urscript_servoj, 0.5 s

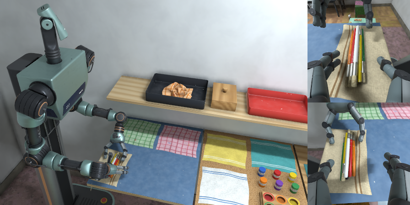R joints -16 -2 110 44 -91 0, 333 -59 839, 3 72 -70, 100 0 4, 120, tips 0 -69 146, 12 68 147, -12 69 147. L joints -24 -4 107 46 -84 -9, 290 40 809, 5 -76 -65, -100 0 -8, 89, tips 0 54 146, 12 -53 147, -12 -52 147. Torso joints 781. Base. Camera 759 -1010 1975, -19 80 -56, 97 24 2
servoj([-0.2850, -0.0429, 1.9132, 0.7593, -1.5909, -0.0002]) # right
rq_move(11) # right
set_thumb([0.000, -0.069, 0.146]) # right
set_index([0.012, 0.068, 0.147]) # right
set_middle([-0.012, 0.069, 0.147]) # right
servoj([-0.4191, -0.0742, 1.8761, 0.8069, -1.4615, -0.1591]) # left
rq_move(75) # left
set_thumb([0.000, 0.054, 0.146]) # left
set_index([0.012, -0.053, 0.147]) # left
set_middle([-0.012, -0.052, 0.147]) # left
set_torso([0.781])
set_base([0.000, 0.000, 0.0000])

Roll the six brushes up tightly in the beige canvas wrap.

servoj([-0.4111, -0.0818, 1.9930, 0.6745, -1.5682, -0.0547]) # right
set_middle([-0.012, 0.068, 0.147]) # right
servoj([-0.4310, -0.0907, 1.9318, 0.6996, -1.4981, -0.1125]) # left
rq_move(30) # left
set_thumb([0.000, 0.064, 0.146]) # left
set_index([0.012, -0.063, 0.147]) # left
set_middle([-0.012, -0.063, 0.147]) # left
set_base([0.000, 0.000, -0.0004])
